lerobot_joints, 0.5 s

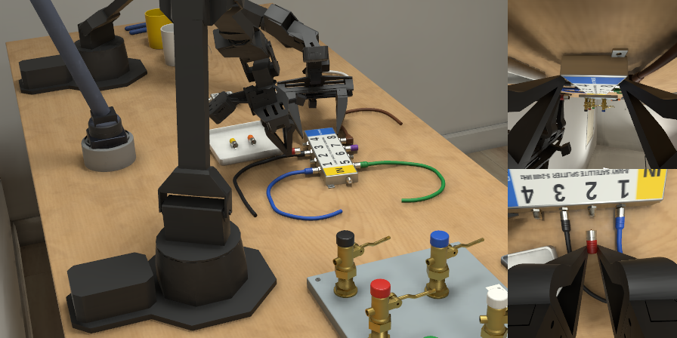R joints 57 11 114 -15 51 -104, 300 -173 41, 22 -3 -97, -16 -99 0, 10. L joints 47 54 55 55 53 -86, 399 -94 26, -20 -75 -63, 96 -27 1, 66. Camera -152 -1491 731, 25 85 -46, 95 -31 -5
{"right_j1.pos": 57.4, "right_j2.pos": 10.9, "right_j3.pos": 114.1, "right_j4.pos": -15.5, "right_j5.pos": 50.7, "right_j6.pos": -104.2, "right_grip.pos": 16, "left_j1.pos": 47.3, "left_j2.pos": 54.2, "left_j3.pos": 55.3, "left_j4.pos": 54.9, "left_j5.pos": 53.3, "left_j6.pos": -86.3, "left_grip.pos": 100}

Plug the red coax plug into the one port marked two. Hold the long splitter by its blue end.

{"right_j1.pos": 57.4, "right_j2.pos": 10.9, "right_j3.pos": 114.0, "right_j4.pos": -15.5, "right_j5.pos": 50.7, "right_j6.pos": -104.2, "right_grip.pos": 9, "left_j1.pos": 46.8, "left_j2.pos": 56.1, "left_j3.pos": 52.9, "left_j4.pos": 54.7, "left_j5.pos": 57.1, "left_j6.pos": -88.7, "left_grip.pos": 100}
